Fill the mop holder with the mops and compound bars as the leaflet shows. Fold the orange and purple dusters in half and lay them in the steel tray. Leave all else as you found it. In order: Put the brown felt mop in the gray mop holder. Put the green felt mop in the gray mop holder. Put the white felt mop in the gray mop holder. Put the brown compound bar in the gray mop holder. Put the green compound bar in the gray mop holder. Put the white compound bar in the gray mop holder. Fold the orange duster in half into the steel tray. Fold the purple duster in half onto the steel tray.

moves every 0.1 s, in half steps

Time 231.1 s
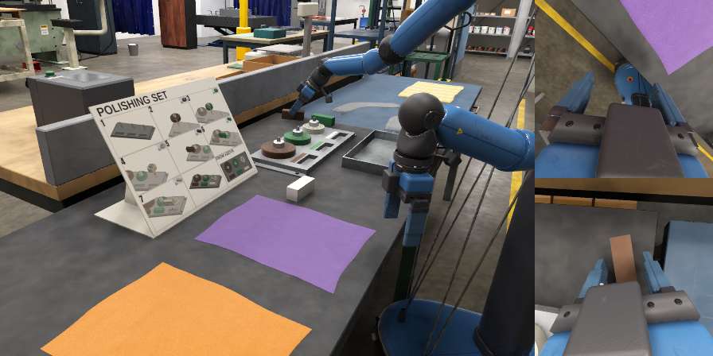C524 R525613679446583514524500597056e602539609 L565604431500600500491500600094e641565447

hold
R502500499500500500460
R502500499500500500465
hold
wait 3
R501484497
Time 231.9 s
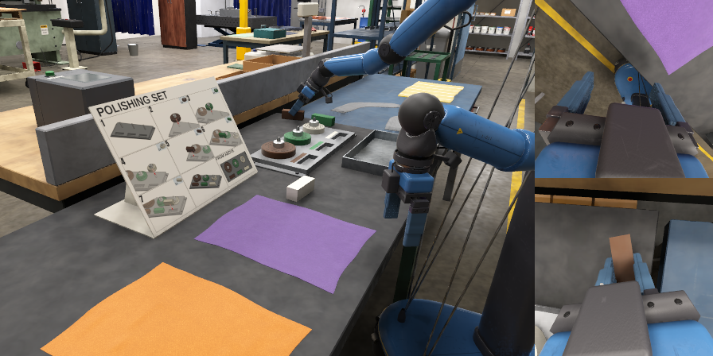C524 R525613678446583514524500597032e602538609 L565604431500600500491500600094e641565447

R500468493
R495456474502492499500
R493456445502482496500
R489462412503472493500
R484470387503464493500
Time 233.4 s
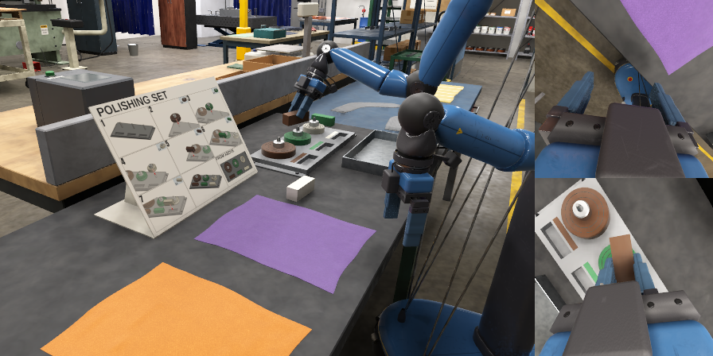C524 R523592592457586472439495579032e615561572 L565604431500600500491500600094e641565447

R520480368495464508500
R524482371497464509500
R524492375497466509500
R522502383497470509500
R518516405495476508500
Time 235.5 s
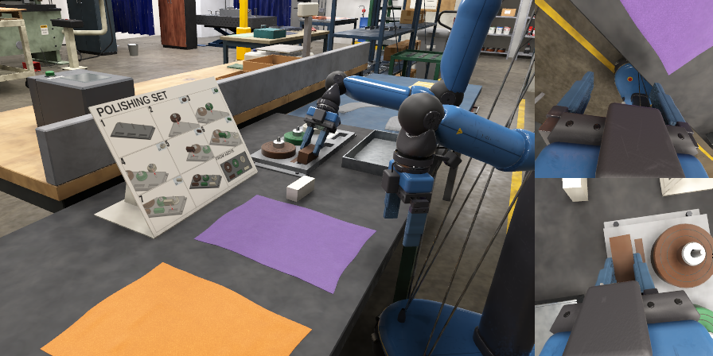C524 R531608549463580452413490549032e630565559 L565604431500600500491500600094e641565447

R503502501498500489500
R498506501499500479500
R497512499498500482500
R499516498499500491516
R499510498
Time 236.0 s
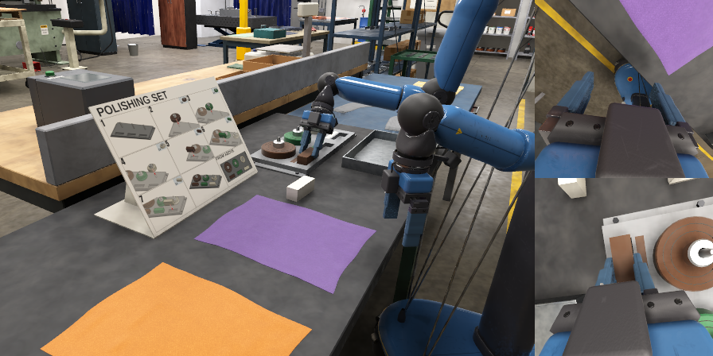C524 R530612549473583451413500549032e625564560 L565604431500600500491500600094e641565447

R500504500
hold
hold
hold
hold
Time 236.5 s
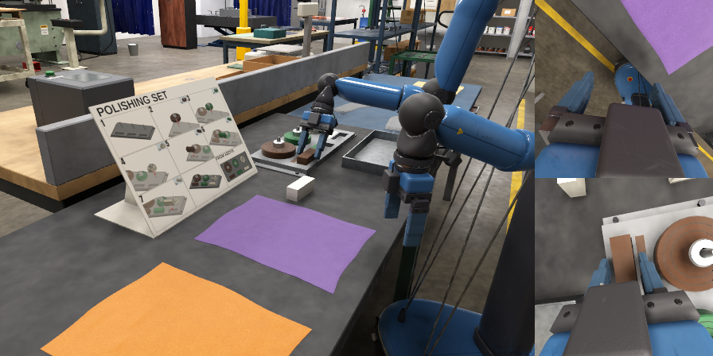C524 R530612549472583451413500549048e625564560 L565604431500600500491500600094e641565447

hold
hold
R500484500
R501468502
R503450508501502497500
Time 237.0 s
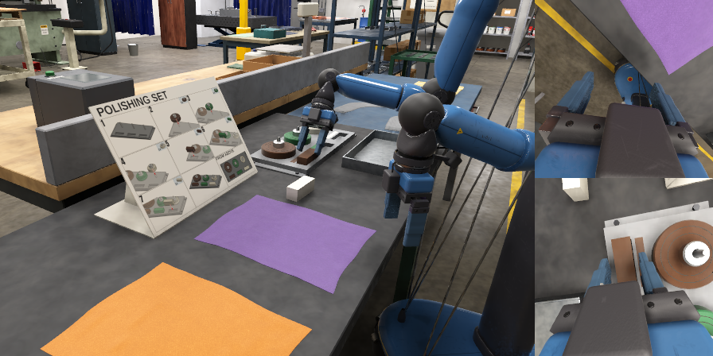C524 R530607549472583451413500549048e625564560 L565604431500600500491500600094e641565447

R506442520501508494500
R510446548501518487500
R518456579501528480512
R521472603503536475500
R524486615502540470500
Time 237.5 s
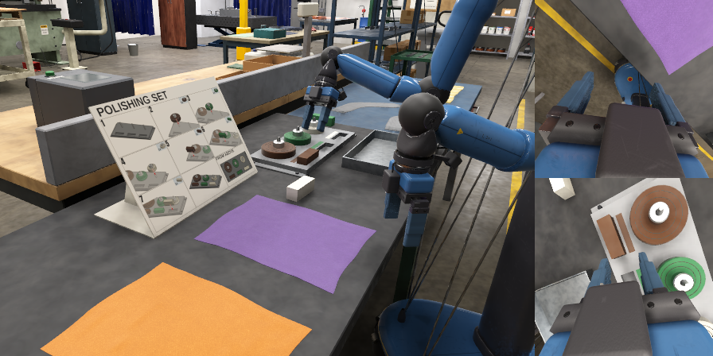C524 R535595569476588459429512569051e622563564 L565604431500600500491500600094e641565447

R526496621505544471500
R526500621508546471500
R526502621508546471500
R527502623507548474500
R528502625509548477500
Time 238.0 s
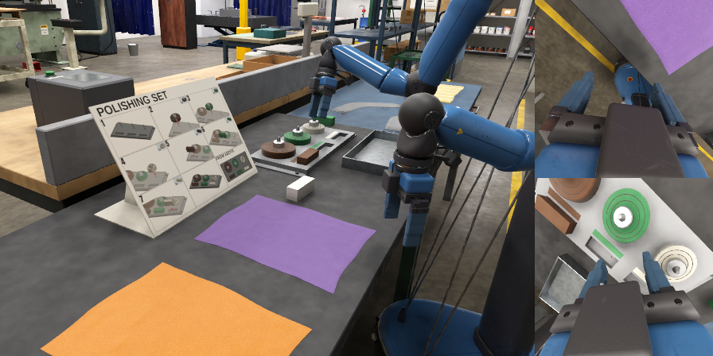C524 R542595602484595473469522593060e616561573 L565604431500600500491500600094e641565447

R527502623510548479500
R527502623510548479500
R527502623512550478500
R527502623514550481500
R527502623514550484500
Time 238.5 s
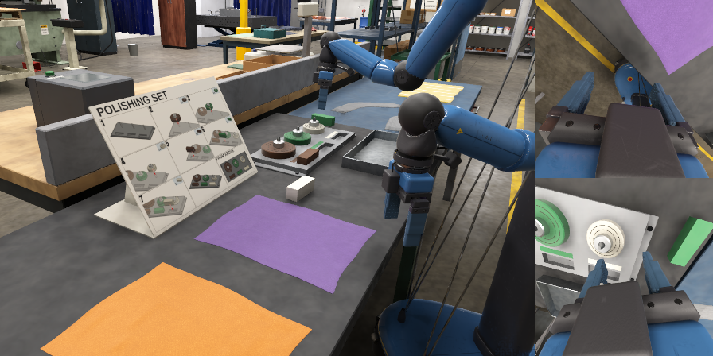C524 R550596635493599488518513597060e610555586 L565604431500600500491500600094e641565447

R527510620515550486500
R526520614516546487500
R521532596512538490500
R515540571510528494500
R509540540508516497500
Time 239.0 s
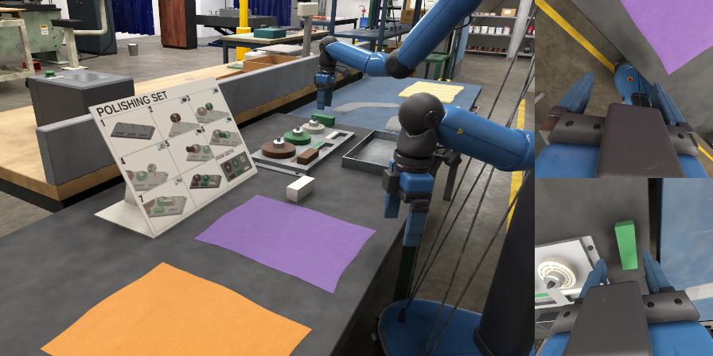C524 R556603660500600499552501586060e606548598 L565604431500600500491500600094e641565447

R505532516504508500500
R502518503
R500506500
hold
hold
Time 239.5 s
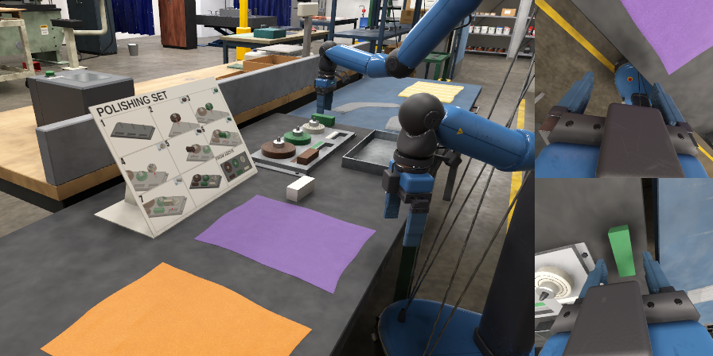C524 R556606661500600500553500585060e606548599 L565604431500600500491500600094e641565447

R500510500
R500520500
R499530498
R499534498500500500460
R500530500500500500460
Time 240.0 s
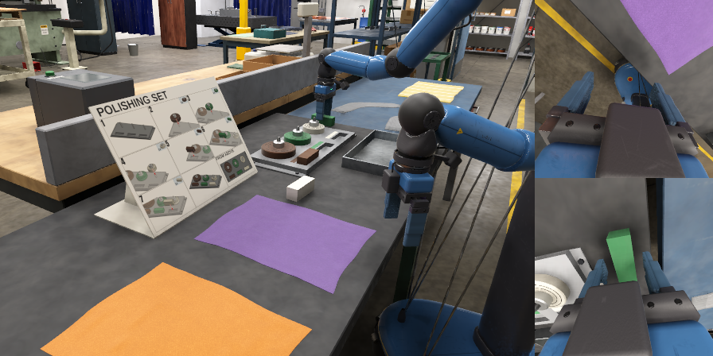C524 R556614661500600500553500585060e606548599 L565604431500600500491500600094e641565447

R500520500500500500460
hold
R500502500500500500460
R500500500500500500464
hold
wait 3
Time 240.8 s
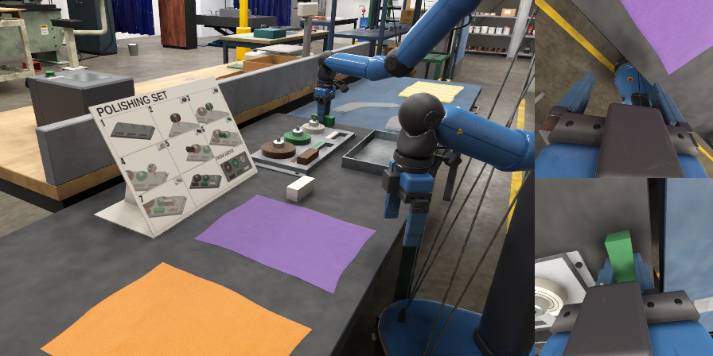C524 R556615661500600500553500585032e606547599 L565604431500600500491500600094e641565447

R500486500 L491500513500496500466
R502466499 L482500528500490500500
R500442496500496500500 L470500546500482500500
R499426487500492500500 L459502562500476500500
R498420468501482502500 L452504574500472500500
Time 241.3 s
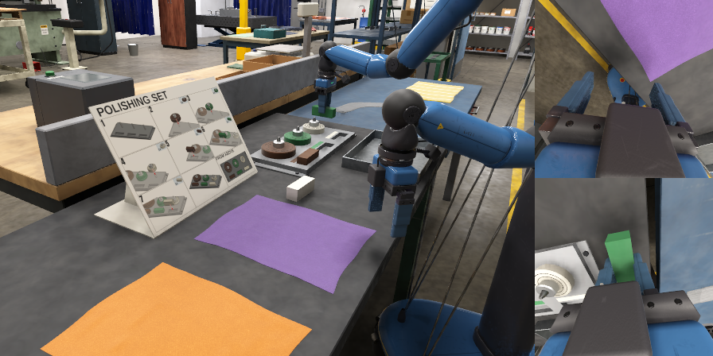C524 R556604660500600500551500586032e606549598 L559604440500600499478501598094e636564448

R496424446501470502500 L448502581501470502500
R492442422499456503500 L445502585501468502500
R490464404499446503500 L445502585503468501500
R491490397502442503500 L445502585503468501500
R490506392502440503500 L445502585501468502500
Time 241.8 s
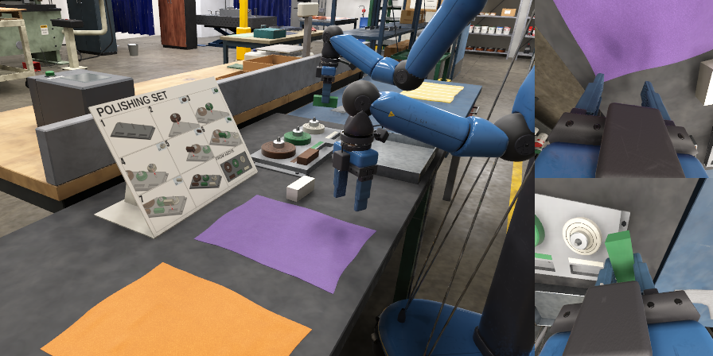C524 R553592638496600501511499599032e611556585 L544605464500600500450501587060e622561453

R492512391502438503500 L445502585501468502500
R491514394502440503500 L445502585501468502500
R490518392502440503500 L444502586501468502500
R490518392502440503500 L444502583501468502500
R491518394505440504500 L451502575501472502500
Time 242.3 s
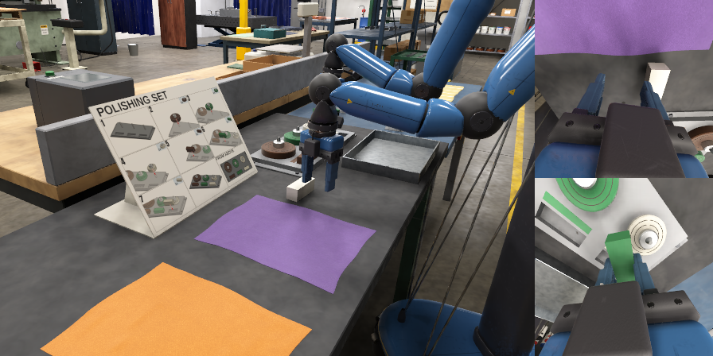C524 R550596608493600501455496589032e620562569 L529606488500600499426501567060e605552464

R491518394505440504500 L457500566501476502500
R493518404504446502500 L468500547503482501500
R494520416504454502500 L479500530503488501500
R493524431502462503500 L491500515
R496526446502470503500
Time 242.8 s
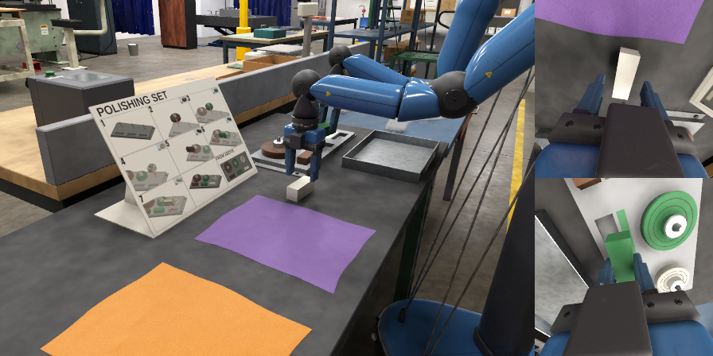C524 R548602584490599502419491558032e628565561 L522607499500600500417500555060e596545471

R497526466501480502500 L500498500
R501524483500490500500
R500514493
hold
hold
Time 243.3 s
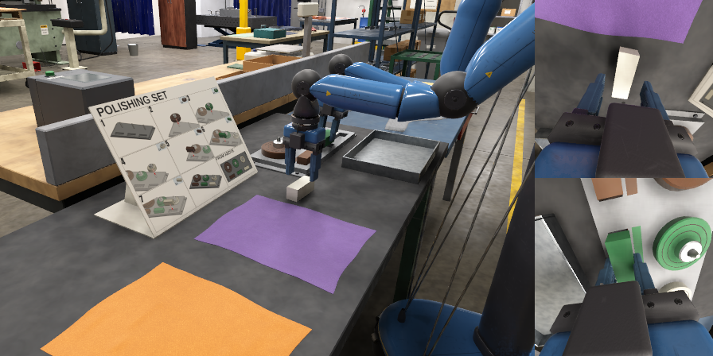C524 R547607579489599501414490550032e630565559 L522606500500600500417500556060e596545470

hold
hold
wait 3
R501504502 L500508500
R501512502501500502500 L500520500497502499500
R503514501 L500530500
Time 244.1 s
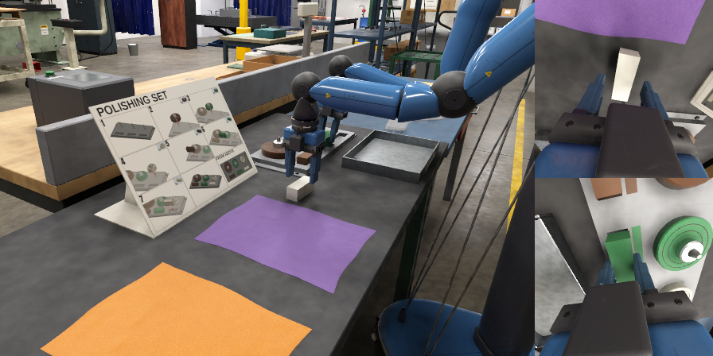C524 R548609579489599501414489550032e631565559 L522609499500600499417501556060e596544471

R503510501 L501534502500500500460
R506504501 L502528499501500502460
R506502501499500498500 L500520500501500502460
R503504501498500489500 L502510499500500500500
R500506500499500479500
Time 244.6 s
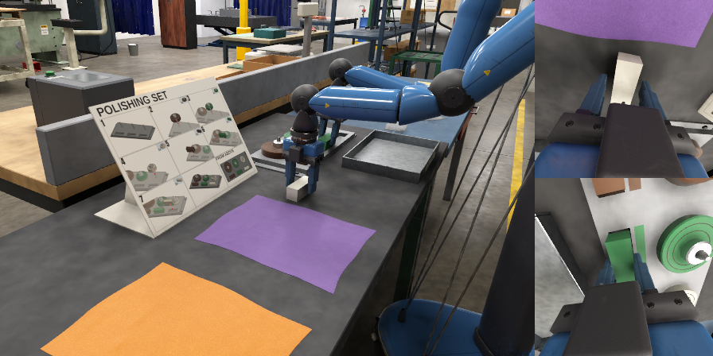C524 R548611579491600501414492550032e630565560 L522615500500600500417500556048e595544471

R498512501499500484500 L500500500500500500460
R497514499499500491516 L500500500500500500467
R499510498
R500506500
hold
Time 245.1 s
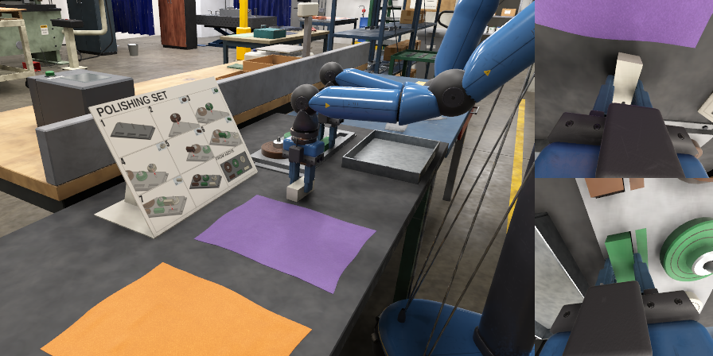C524 R548614579500600500413500550032e625564561 L522615499500600500417500556032e595544471

hold
hold
hold
hold
hold
R500482500 L500486500
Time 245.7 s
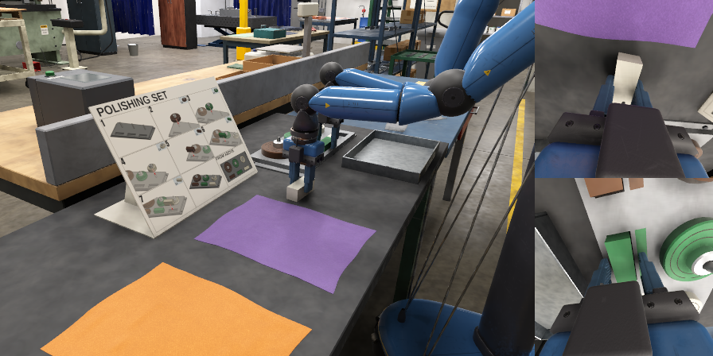C524 R548613579500600500413500550048e625564561 L522615499500600499417501556032e595544471

R501466497 L501470497500504500500
R501460490 L501466490500516500500
R499460477500498500500 L500470478499528503500
R494466449500494500500 L501472468499540503500
R490474421500492500522 L502476458499550503500
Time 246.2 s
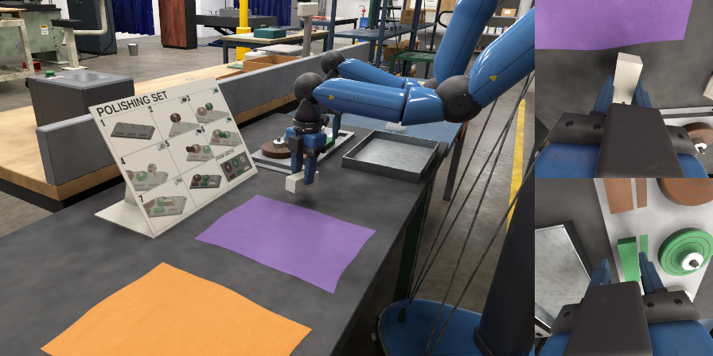C524 R547604571500600500412500547048e624564560 L522607494498600500434499575032e598547468

R489482402500490500500 L501480454499558503500
R490488395500490500500 L500482452497562502500
R488492393500490500500 L502484451497562502500
R487494392497488499500 L502484451497562502500
R487496392497488499500 L502486451497562502500
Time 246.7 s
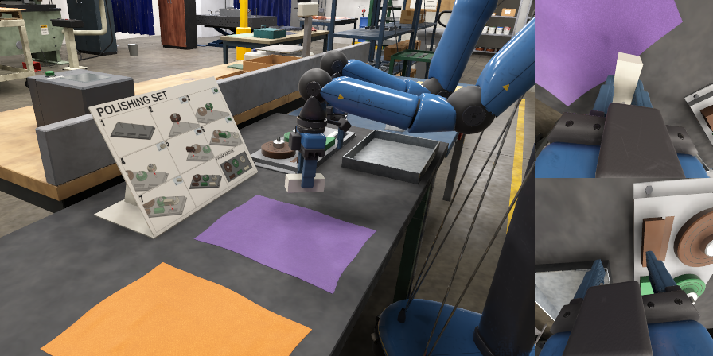C524 R543601542500600500408500538070e620563554 L522603481495600499487500599032e602551462

R489496391500490500500 L502488451496564505500
R489496391500490500500 L503488453495564503500
R487496392498488501500 L502488451495562503500
R487494392498488501500 L502488451495562503500
R488494393497490499500 L503488453495564503500
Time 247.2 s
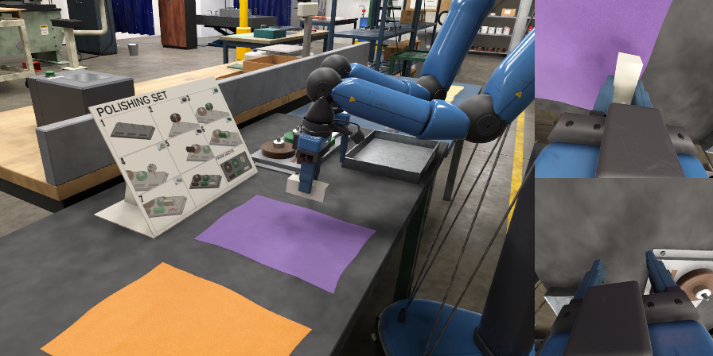C524 R539600512500600501404500528070e611560545 L522600467491600499546505589032e605553457

R489496402497490499500 L503488453494562502500
R490496414498492501500 L503490453492560503500
R492496436500494500500 L502488458493554504500
R495498458500496500500 L502490466495544503500
R499498479498498501500 L502492477496532500500
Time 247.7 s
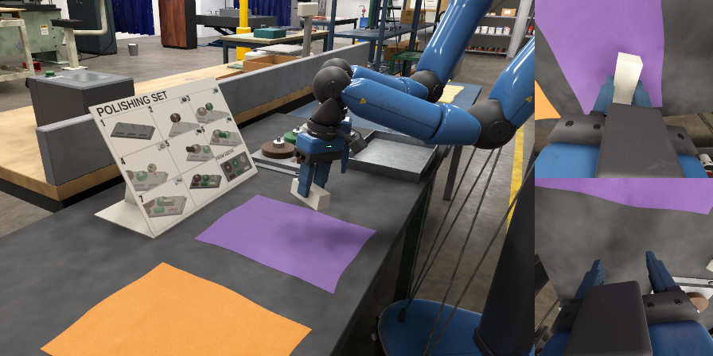C524 R537599494500600501403500522070e604555535 L523597456488599499583510555032e608555452

L500496486497522499500
L501496494
L502496499498502501500
hold
hold
B500500499
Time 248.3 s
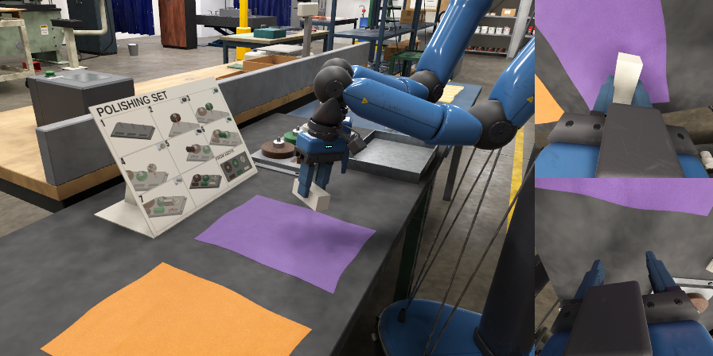C524 R537599494500600500403500522070e604555535 L523597455488599499586511549032e608555452

B497501492
B491502480
B484503466
B479504453
L507494503 B474505442
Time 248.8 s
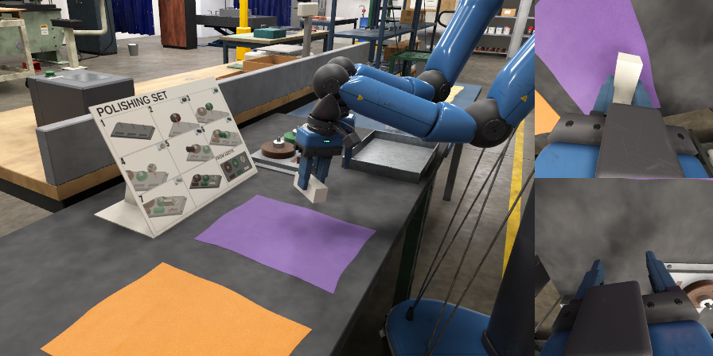C524 R542599505500600500405500532070e614555540 L524597468488599500591511541032e609555457

B471506435
B469507431
B469508429
B470508430
B472507435
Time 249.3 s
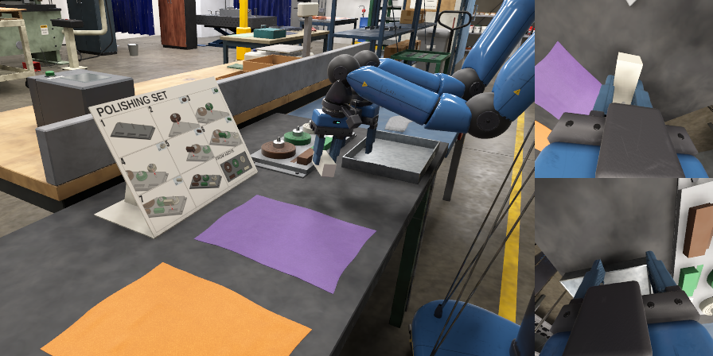C524 R564599534500600500417500556070e641555549 L537597503488599503598511516032e615555470

B475505443
B480504454
B485503467
B491501480
B498500491
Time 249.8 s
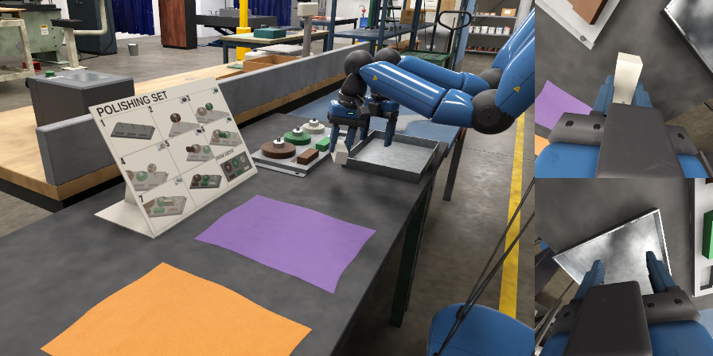C524 R580599548499600500427499568070e659555550 L549597521489599505599511500032e621555476

B504500489
B509499476
B513498461
B516497450
B518496440
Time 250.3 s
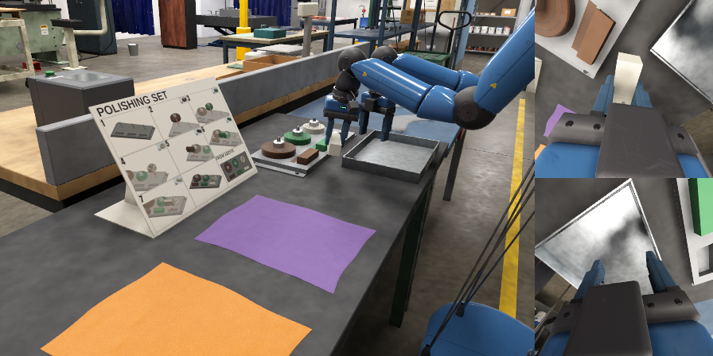C524 R582599564500600501435499576070e661555557 L547597541490599506599511489032e614555488

B521496433
B522496429
B522496429
B521496432
B519496438
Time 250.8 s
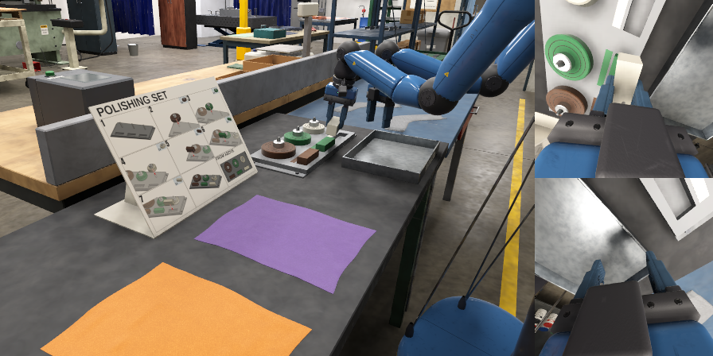C524 R595599599500600500457500590070e669555572 L555597586492599508592511463032e606555517

B516497446
B513498458
B509499471
B504499486
hold
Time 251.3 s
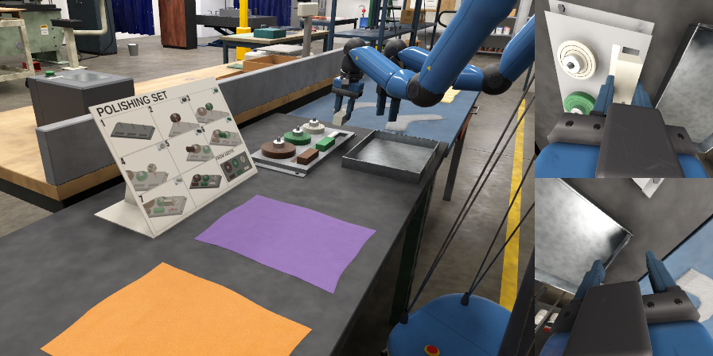C524 R606599616500600500470500595070e675555579 L565597609493599509586511451032e605555533

hold
hold
hold
hold
L501512502
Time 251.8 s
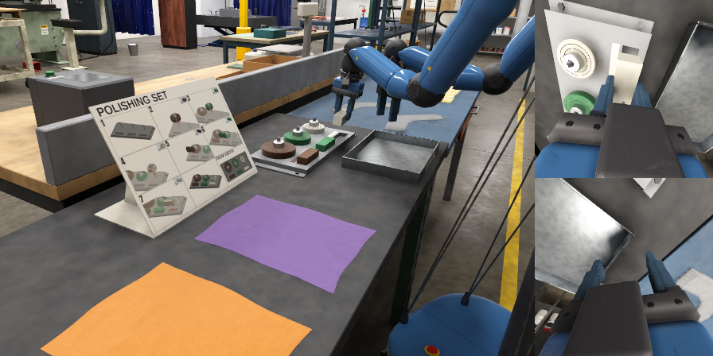C524 R606599616500600500470500595070e675555579 L565597608493599510586511451032e605555533

L500526500
L502538499
L502542499
L502536499
L500526500
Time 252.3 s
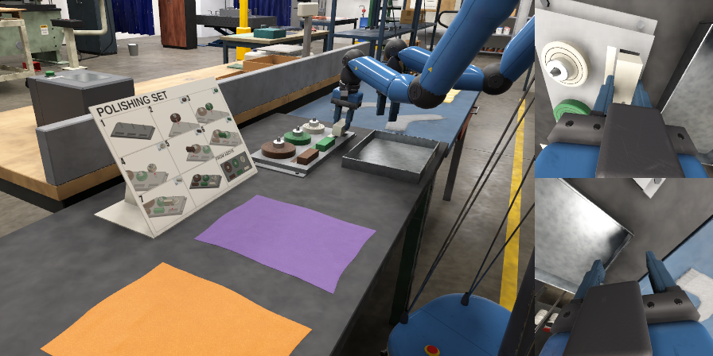C524 R605599616500600500470500595070e675555579 L565607608493599509586511451032e606556532

L500518500
L502512499
L502504496
L503500493499502498500
L500502496490500492500
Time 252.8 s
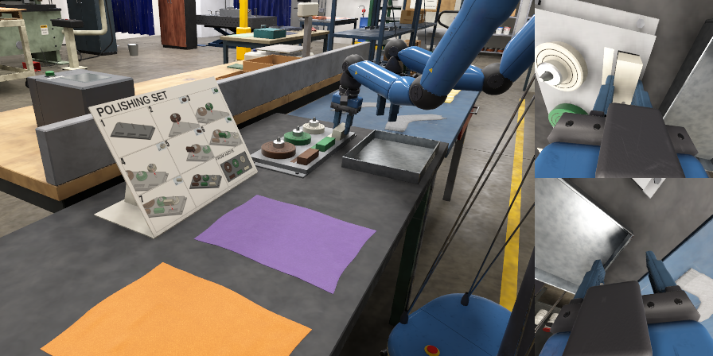C524 R605599616500600500470500595070e675555579 L565610608493599510586511450032e606556531

L499508498482498488500
L500512500486500490500
L500514500492500495516
L500510500
L502504499
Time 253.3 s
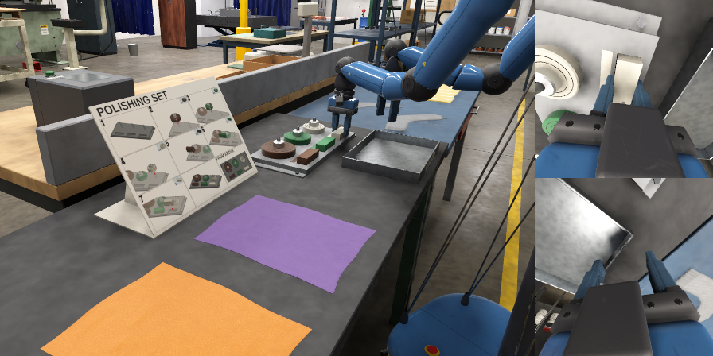C524 R605599616500600500470500595070e675555579 L564614608500600500587500450032e603552538

hold
hold
hold
hold
L500500500
